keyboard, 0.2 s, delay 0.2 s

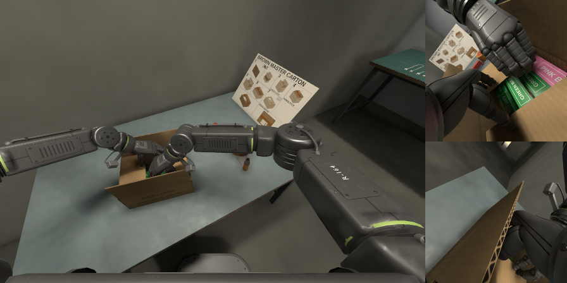R -171 525 272, -2 100 7, -94 0 -33, 34, tips 13 19 104, 18 64 105, 3 68 105, -10 69 102, -23 70 92. L -235 530 342, -1 100 4, -94 0 -33, 81, tips 14 6 105, 17 -87 105, 4 -90 105, -11 -90 102, -24 -88 85. Base. Head 0 50. Camera 635, 0 77 64, 100 0 0

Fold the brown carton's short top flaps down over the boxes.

R> z10 L> f6 x1 thumb 0 2 0
